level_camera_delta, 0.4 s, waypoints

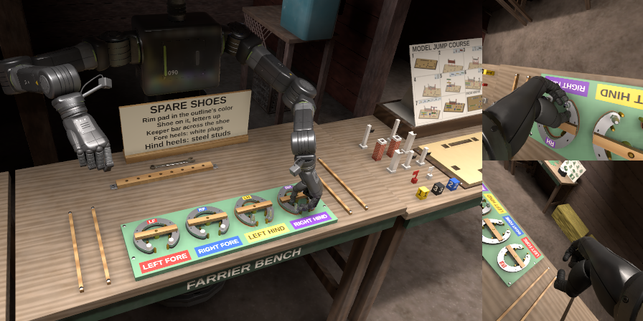R -301 619 789, 1 100 0, 70 0 -72, 10, tips 17 29 106, 17 65 108, 7 43 74, -10 40 66, -22 39 59. L 248 862 970, -35 93 14, -86 -38 35, 19, tips 15 -30 125, 24 -64 125, 6 -64 125, -10 -40 66, -22 -39 60. Base. Camera 920, 4 59 81, 100 -7 0

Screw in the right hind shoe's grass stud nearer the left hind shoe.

R500500500t500500500i500500500m500500500r500500500l500500500 L498500501500388499501t500499500i500500500m500500500r500500499l500500500 B500500500
